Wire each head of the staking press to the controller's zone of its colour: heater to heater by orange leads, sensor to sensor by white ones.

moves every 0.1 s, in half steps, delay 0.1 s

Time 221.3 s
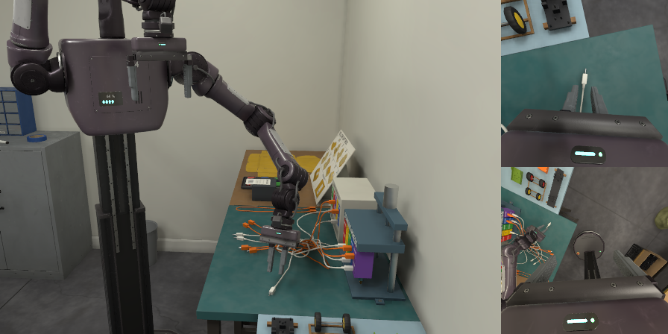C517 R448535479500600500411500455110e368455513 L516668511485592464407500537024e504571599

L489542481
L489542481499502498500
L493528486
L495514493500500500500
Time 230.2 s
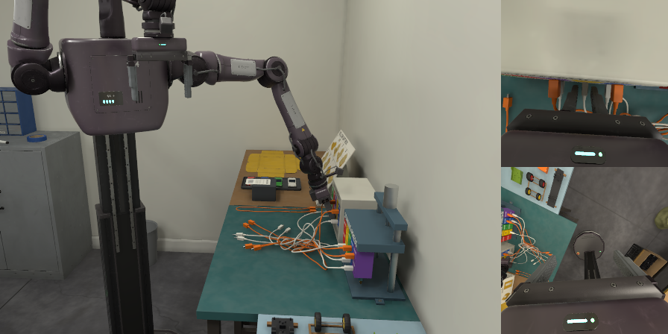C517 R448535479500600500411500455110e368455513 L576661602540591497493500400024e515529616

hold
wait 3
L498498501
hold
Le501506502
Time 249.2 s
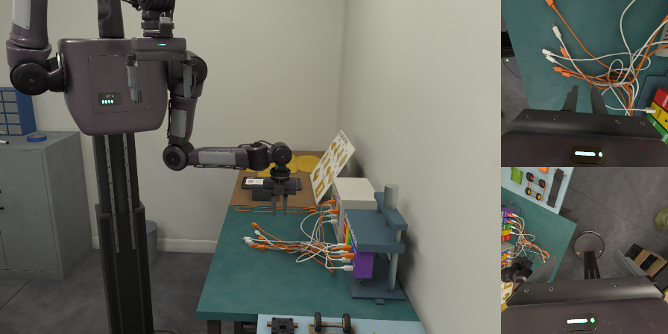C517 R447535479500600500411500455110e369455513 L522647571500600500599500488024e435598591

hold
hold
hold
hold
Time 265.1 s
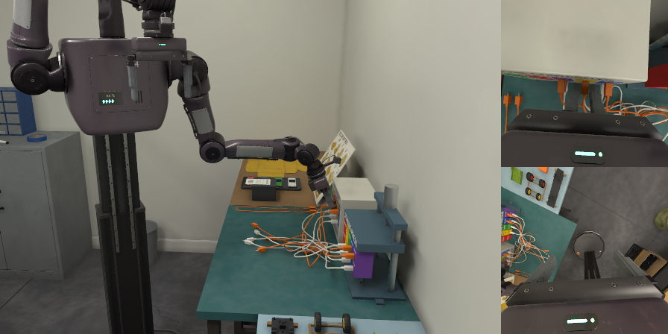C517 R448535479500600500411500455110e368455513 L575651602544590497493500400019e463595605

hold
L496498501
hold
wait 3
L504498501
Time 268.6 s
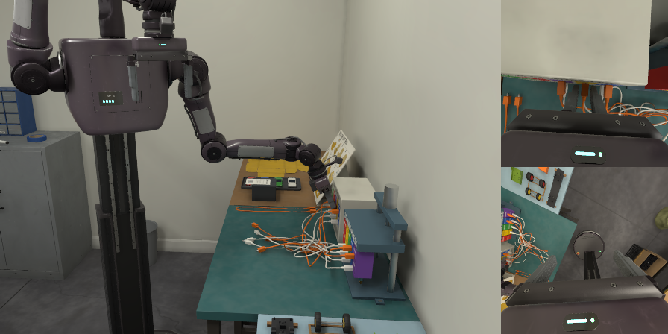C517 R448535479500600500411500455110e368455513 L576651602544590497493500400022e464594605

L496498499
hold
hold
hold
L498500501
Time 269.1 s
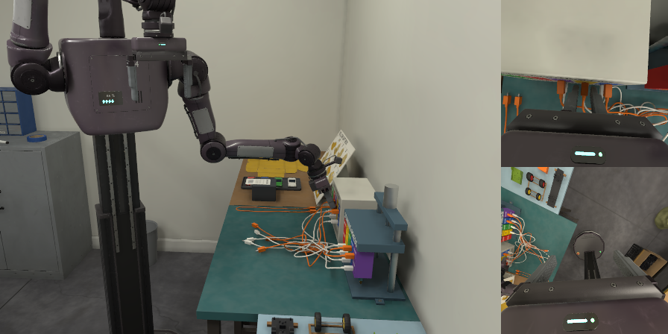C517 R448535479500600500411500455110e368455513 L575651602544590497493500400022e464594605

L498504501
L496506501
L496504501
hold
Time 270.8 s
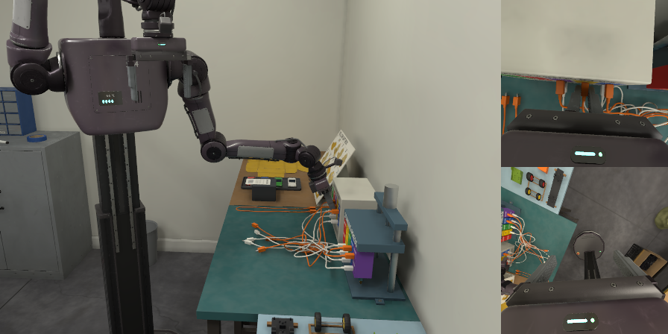C517 R447535479500600500411500455110e368455513 L575652602543590497493500400013e464594605

L525498499
L532498501
L539498501500500494500
L540500500500500487500
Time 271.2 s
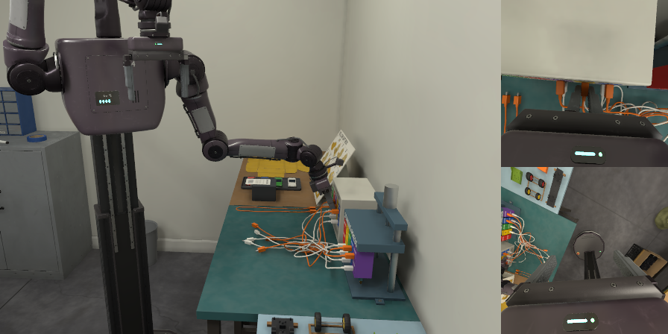C517 R446534479500600500411500455110e369455512 L575652602541591497493500400013e468593605

L540500500499500481500
L540500500498500482500
L540500500498500488500
L540498500498500501500
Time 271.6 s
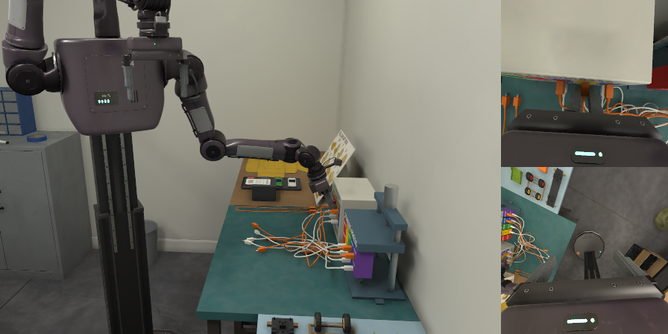C517 R446534479500600500411500455110e369455513 L575652602544590497493500400013e466594605

L540496498500500511500
hold
L538498499499500492500
L530500500499500481500
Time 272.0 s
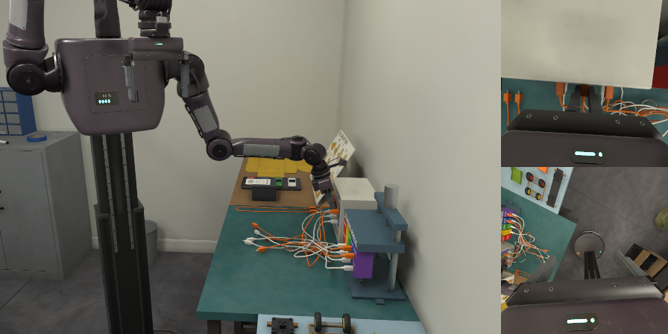C517 R446534479500600500411500455110e369455513 L576652602535593498493500400013e471593603

L520500501497500475500e462504524
L509498501
L500496500500500494500
L498496501
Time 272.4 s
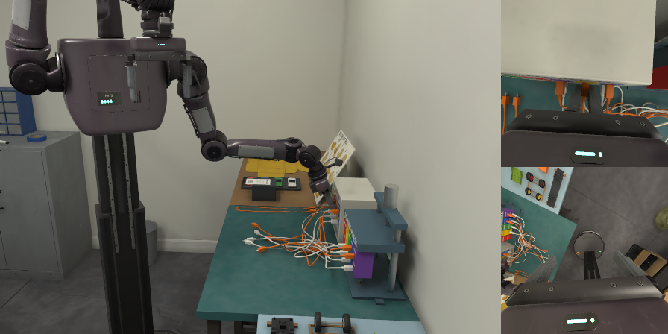C517 R448535479500600500411500455110e369455513 L576652602543590497493500400013e465594606

hold
hold
hold
L496496501
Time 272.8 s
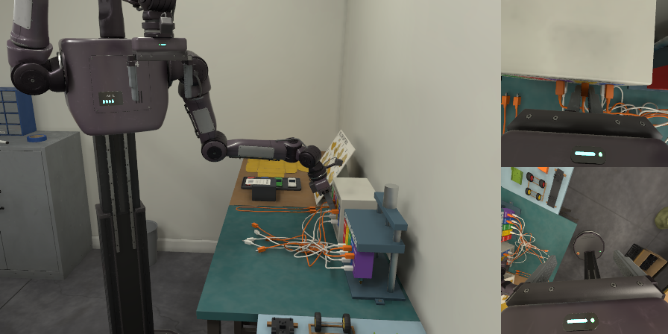C517 R448535479500600500411500455110e369455513 L576652602543590497493500400013e464594606

L492496501
hold
hold
hold
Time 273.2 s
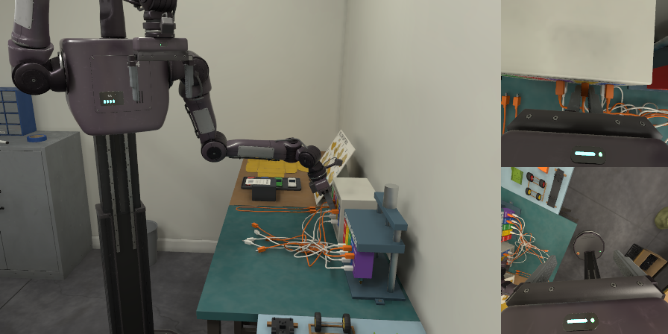C517 R448535479500600500411500455110e368455513 L576652602543590497493500400013e464594606

L490496502499500498513
hold
hold
hold
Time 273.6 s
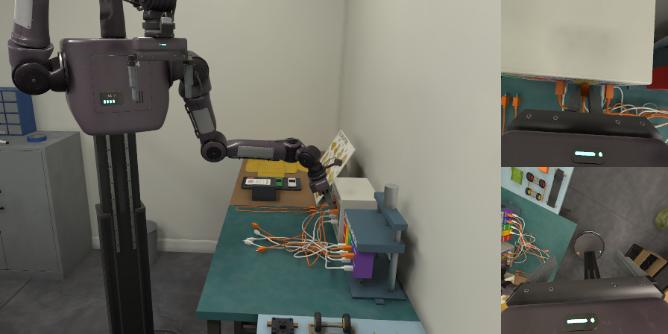C517 R448535479500600500411500455110e368455513 L575652602544590497493500400018e463594606

L492496501
hold
L498498501
L496490501
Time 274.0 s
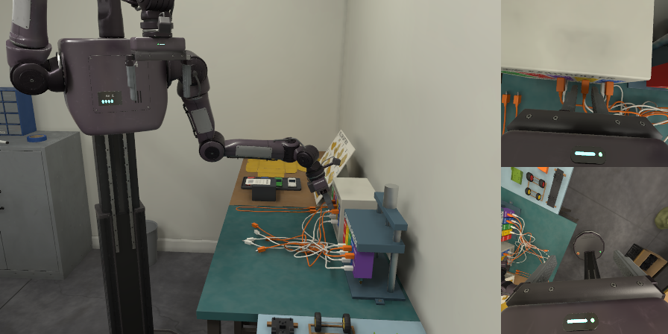C517 R447535479500600500411500455110e368455513 L574652602544590497493500400026e463594607

L487478500500502500500
L476462498500504500500
L466460495500516500500
L462472488500532500500
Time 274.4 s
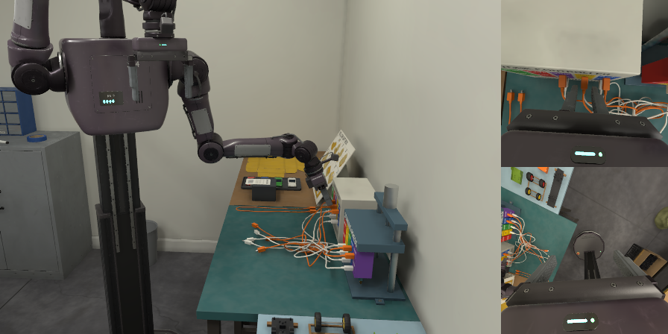C517 R448535479500600500411500455110e368455513 L570646602544590495488500401026e460595605

L456492480501550502500
L456508472501568502500
L452516468501578502500
L450518467501582502500e525480546
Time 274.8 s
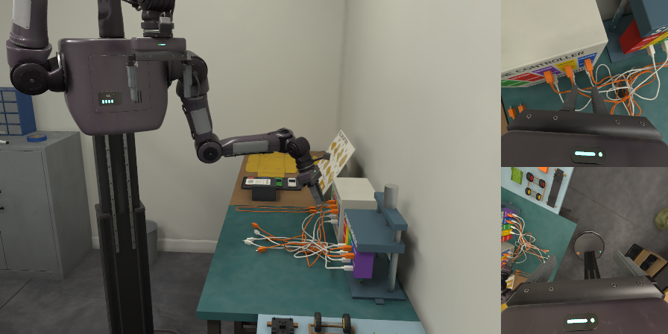C517 R448535479500600500411500455110e369455513 L561646596536590476444501417026e460594607

L449518465501582502500e527464575
L447516466501582502500e534446592
L445516467501582502500e543434589
L445518467501584502500e555428576
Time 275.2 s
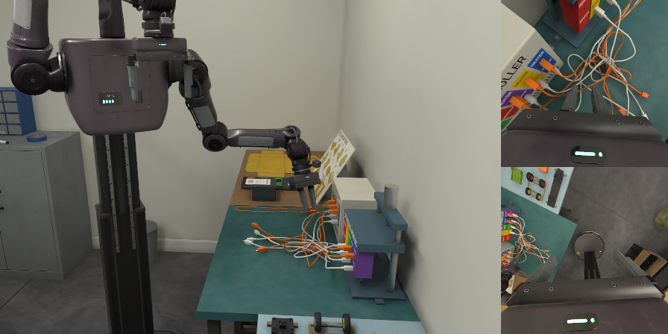C517 R448535479500600500411500455110e368455513 L550650589515591461406501466026e466584624

L445520467501584502500e567426561
L448518468503582501500e576422545
L448518468502582499500e582420526
L446518469500582500500e582428504
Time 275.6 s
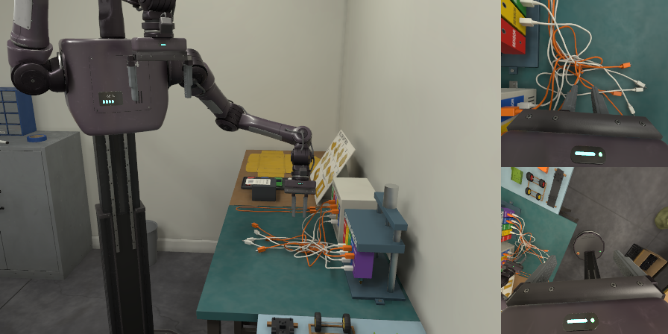C517 R448535479500600500411500455110e368455513 L539655581489592461404500528026e482568634

L447516471502582499500e582440485
L447516471502580499500e583440472
L448516468500580500500e578454457
L449516470501580497500e557480452
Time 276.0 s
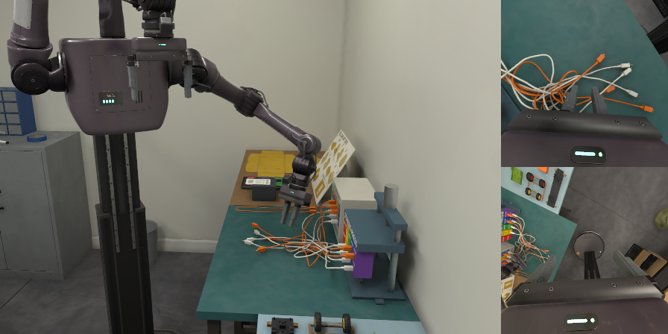C517 R448535479500600500411500455110e368455513 L527659574469592476439500579026e499556629

L449516472501580497500e542502446
L447516472500580500500e535508445
L457514475499568498500e528510449
L466516483501552497500e513518461
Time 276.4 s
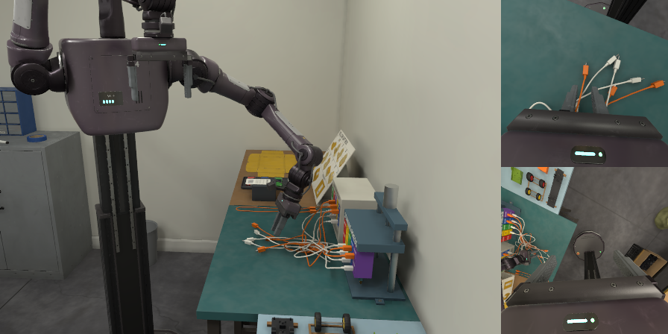C517 R448535479500600500411500455110e368455513 L518663569462592495487500599026e505556620

L475512490502534499500e504520471
L485508495500518500500
hold
hold
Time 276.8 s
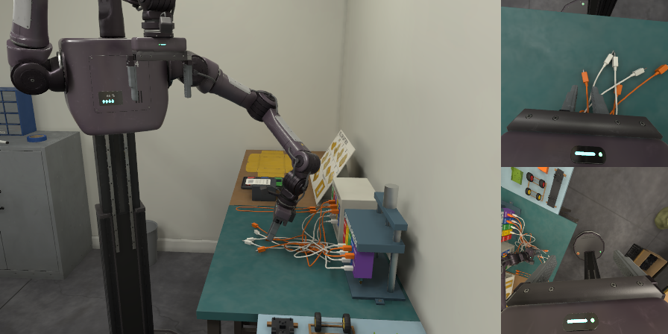C517 R448535479500600500411500455110e368455513 L514665567462593504509500600026e507558614

L496498501
hold
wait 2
L496498501499494498500
L493500505501488496500
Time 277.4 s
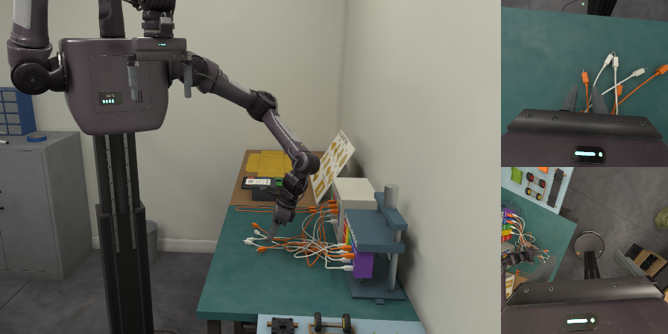C517 R448535479500600500411500455110e368455513 L514666567462593503509500600026e507559614

L488502507500476489500
L483506506499466485500
L479518506500470489500
L478534504501478491500
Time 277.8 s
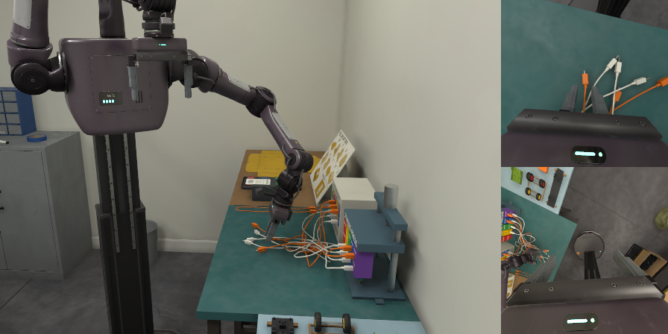C517 R448535479500600500411500455110e368455513 L512667568469595497491500600026e505555620

L478544499
L480544497
L488530496
L492514501
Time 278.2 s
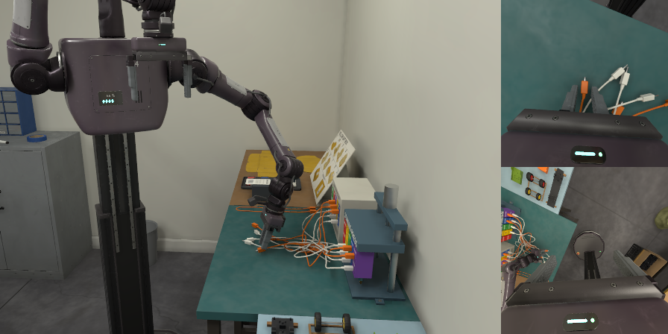C517 R448535479500600500411500455110e368455513 L508675568473596495482500598026e502560621

L494504502
hold
hold
hold
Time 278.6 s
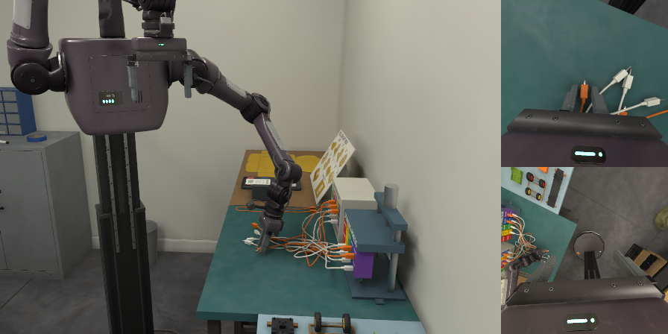C517 R448535479500600500411500455110e368455513 L507678567473596495482500598026e501562621

hold
hold
L498498501500500500474
hold
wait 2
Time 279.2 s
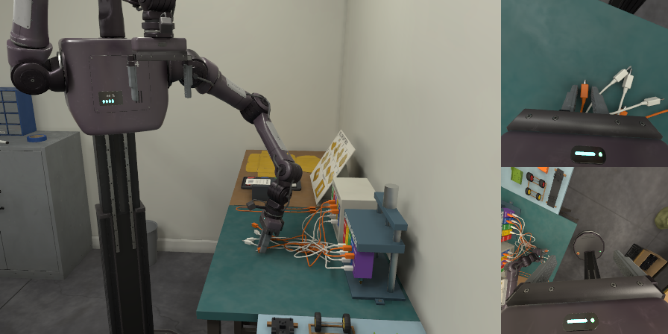C517 R448535479500600500411500455110e368455513 L508678567473596495482500598026e501562621

hold
hold
L498496501
L498488501
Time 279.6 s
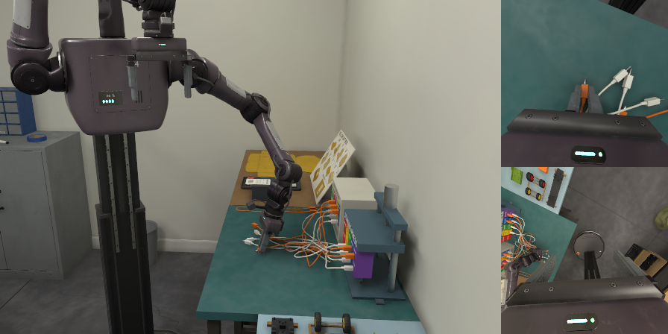C517 R448535479500600500411500455110e368455513 L508678567473596495482500598013e501562621

L501476502500498500500
L505450502500496500500
L511430500500490500500
L521432494499472503500
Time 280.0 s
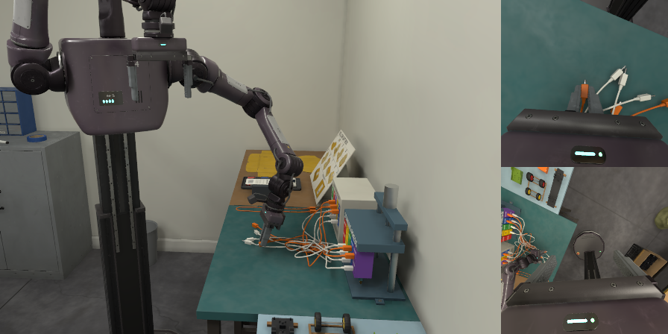C517 R448535479500600500411500455110e368455513 L509670567473596494479500598013e503557622

L532446488499452504500e497476520
L543462482498434505500
L550474480497420503500
L554478478497416503500
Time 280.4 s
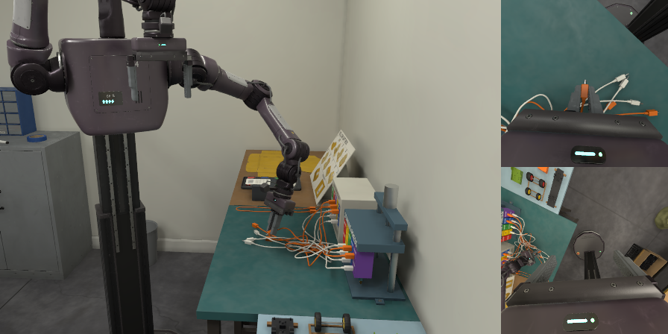C517 R448535479500600500411500455110e368455513 L517660564475595482442500582013e503551627

L554480478495416504500
L553478476494414502500
L553478476496414501500
L555478476496416499500
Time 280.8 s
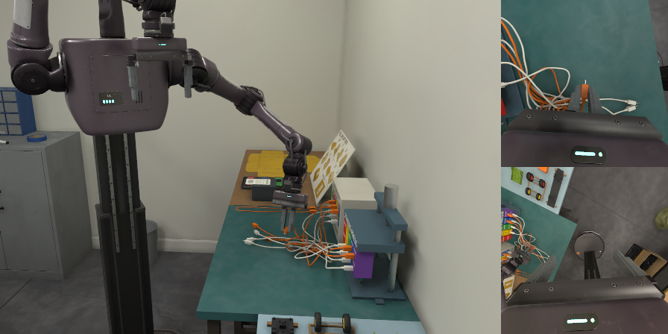C517 R448535479500600500411500455110e368455513 L531655558492594466402499521013e493558633

L556478478493416498500
L554478478493414498500
L556478478495414498500
L556478478497416497500
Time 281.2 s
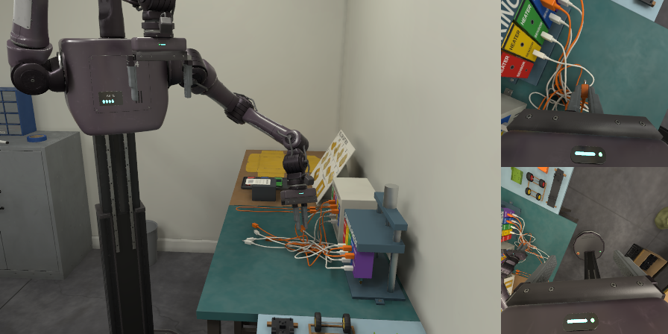C517 R448535479500600500411500455110e368455513 L544650553516592465409500458013e485567632

L554478478496416495500
L554478478496414495500
L554480478496416495500
L550490480498420494500
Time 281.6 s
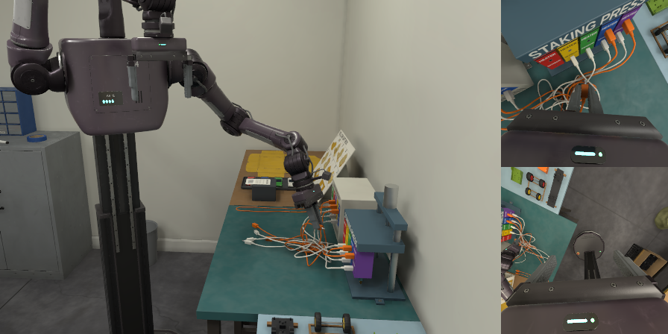C517 R448535479500600500411500455110e368455513 L555646548536591477447500415013e483575627

L545502484498428494500
L534516490499450496500
L521526494501472497500
L510522498501486497500
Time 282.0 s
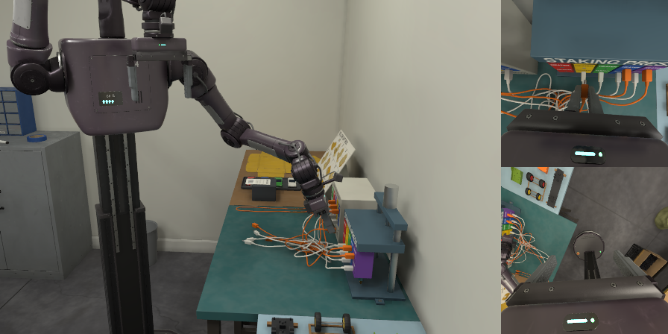C517 R448535479500600500411500455110e368455513 L565650544545589496491500400013e485583612

L503510501
L499502503
hold
hold
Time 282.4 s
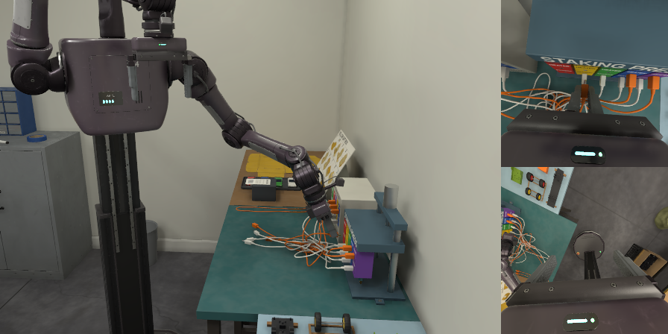C517 R448535479500600500411500455110e368455513 L566651544546589497494500400013e485583612

hold
hold
hold
hold
L501496502499500498500
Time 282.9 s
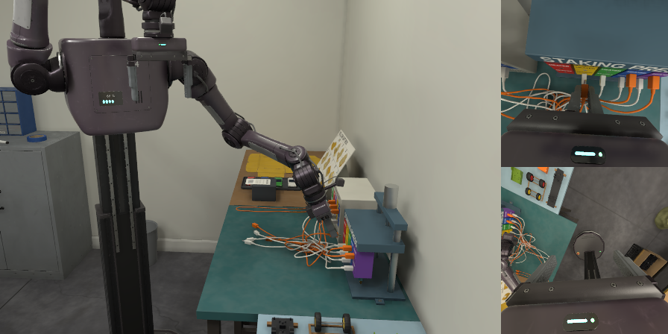C517 R448535479500600500411500455110e368455513 L566651544546589497493500400013e485583612

L503496503
L507496502499500496500
L511496500
L511498500
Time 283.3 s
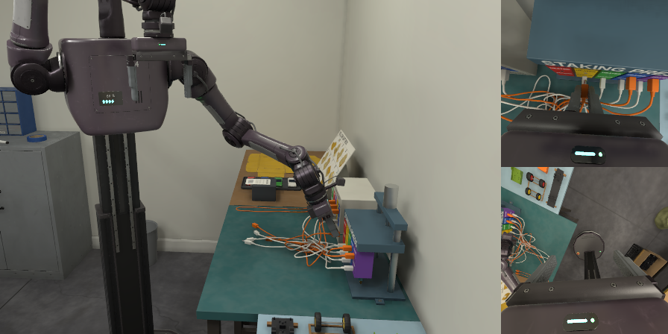C517 R448535479500600500411500455110e368455513 L568651544547588497494500400013e486582612

L510498498
L511498500
L513496502
L515496501
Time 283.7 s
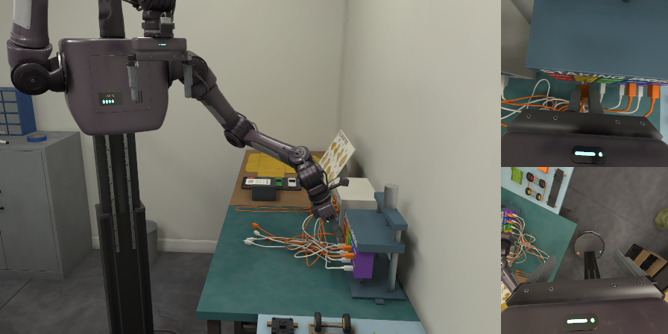C517 R448535479500600500411500455110e368455513 L570651544547588497493500400013e487582611

L517496500
L521496499
L525496499
L529496498
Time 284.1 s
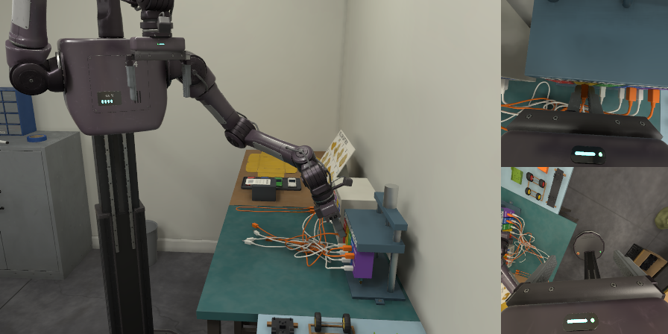C517 R447535479500600500411500455110e369455513 L573651544546589497493500400013e489582608

L532496499500500494500
L533498498498500488500
L533498498496498484500
hold
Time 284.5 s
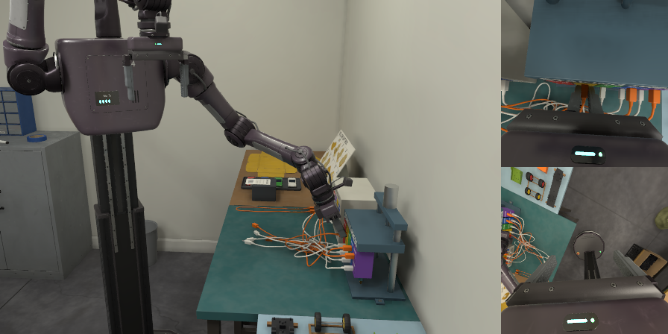C517 R446534479500600500411500455110e369455513 L573651544548587498493501400013e490581608

hold
L533496498497498503500
L533494498498498513500e521500465
hold
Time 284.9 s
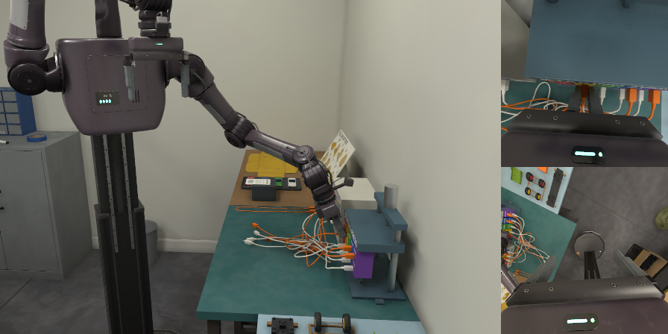C517 R446534479500600500411500455110e369455513 L573651544542591498493501400013e490582605

L533496498
L525496499496500484500
L516498498495500481500
L504498501
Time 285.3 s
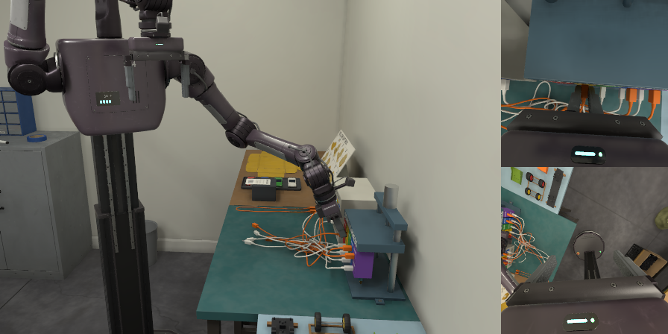C517 R447535479500600500411500455110e369455513 L573651544546589498493501400013e490581608

L497496499497500497500
L496496499
hold
hold
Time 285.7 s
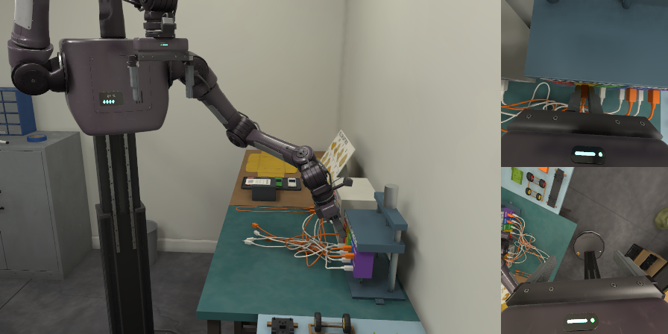C517 R448535479500600500411500455110e369455513 L573651544547588497493500400013e489581610

hold
L496496499499500498511
hold
hold
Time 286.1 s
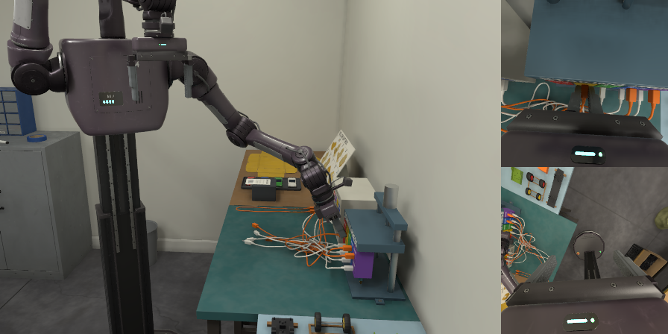C517 R448535479500600500411500455110e368455513 L573651544548588497493500400013e489581610

hold
L496496501
L494490502
L489482504500498500500
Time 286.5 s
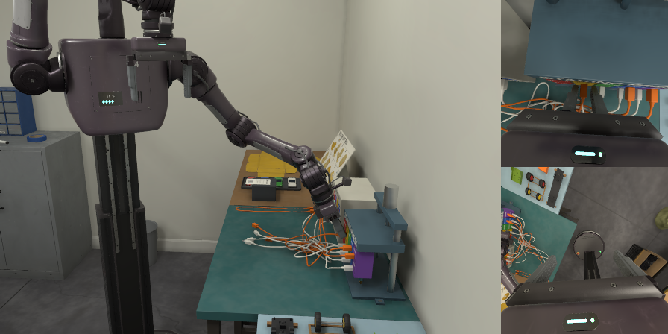C517 R448535479500600500411500455110e368455513 L572650544548588496493500400024e489581610

L475468507500494500500
L462460512501488502500
L446474528501470502500
L434496546501448502500
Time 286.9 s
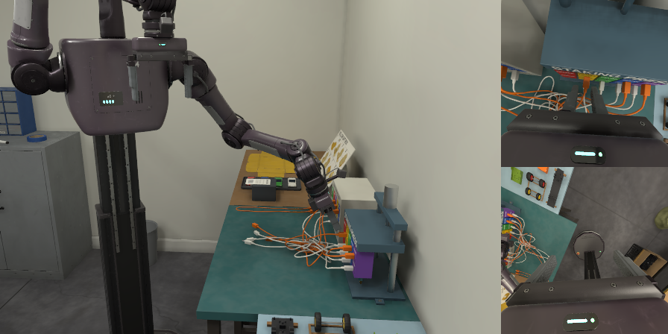C517 R448535479500600500411500455110e368455513 L565644547547588502505500400024e482585612

L424516560499428503500
L417526569499416504500
L412532575499412504500
L412530573497412503500
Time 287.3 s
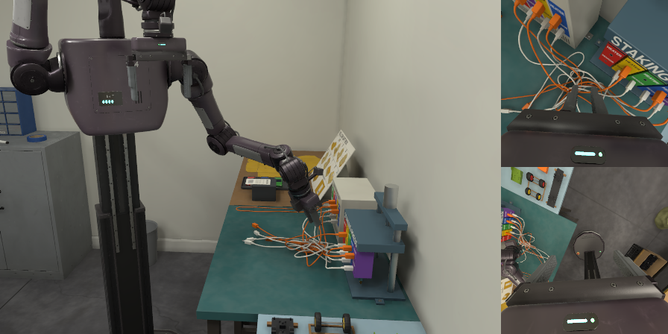C517 R448535479500600500411500455110e368455513 L550648560538590524554500416024e471589613

L412530573497412503500
L412530573497414503500
L411530571496414501500
L411530571498412501500
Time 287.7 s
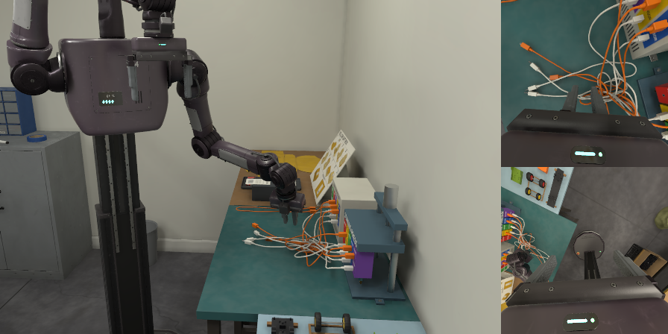C517 R448535479500600500411500455110e368455513 L529656578510591539597500476024e453593613

L413530570498414501500
L417530569496418499500e429504479
L430528558497430499500e438504476
L446524543499448498500
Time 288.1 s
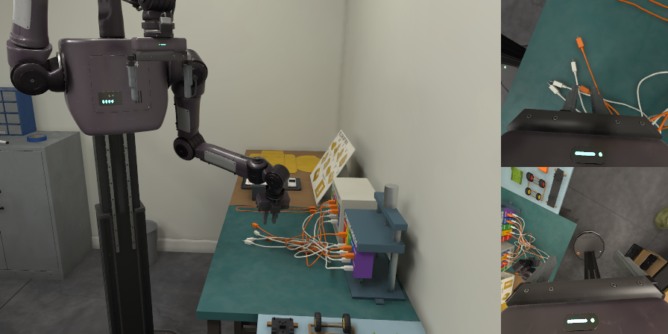C517 R448535479500600500411500455110e369455513 L513662591488592536595500531024e441594611

L468516524499470498500
L489508510500488500500
L497502503
hold
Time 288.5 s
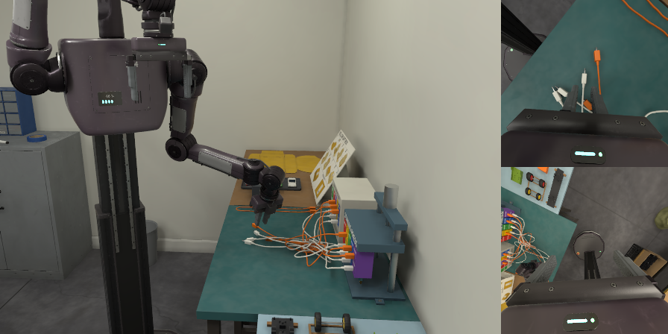C517 R448535479500600500411500455110e369455513 L508666596481593533587500549024e435594608

hold
hold
hold
L496504501
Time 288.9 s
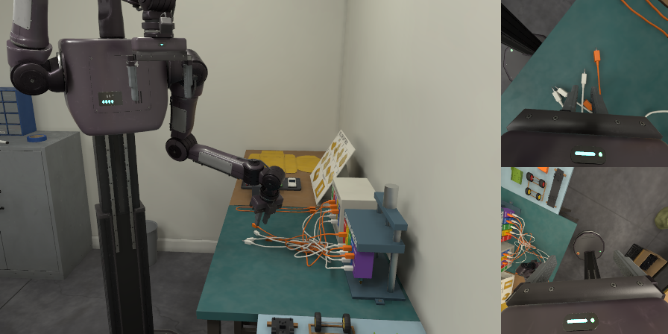C517 R448535479500600500411500455110e369455513 L507666596481592533587500549024e435594608

L494510502
L490524508500502500500
L487538516
L484544521
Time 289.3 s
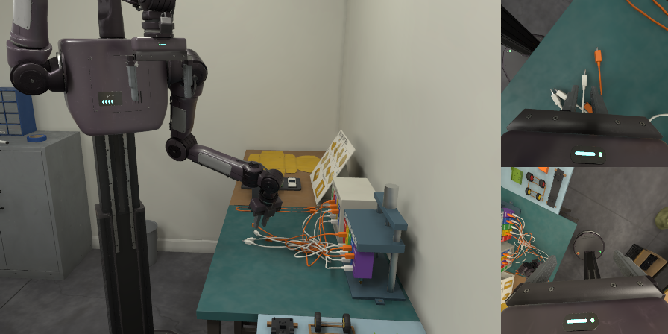C517 R448535479500600500411500455110e369455513 L506671598481592533588500548024e434594608

L486542520
L490528514
L494514507
hold
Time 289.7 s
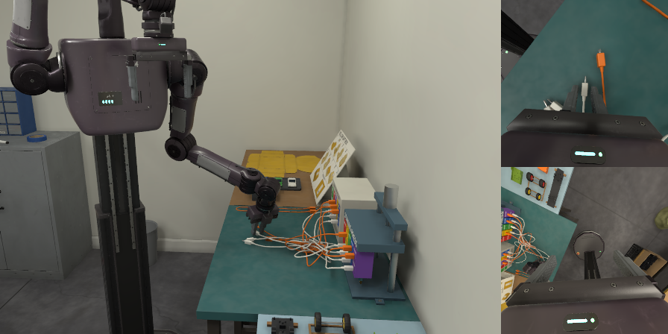C517 R448535479500600500411500455110e369455513 L504678601481592533588500548024e434594608

L498500501
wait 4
L498498501500500500476
hold
hold
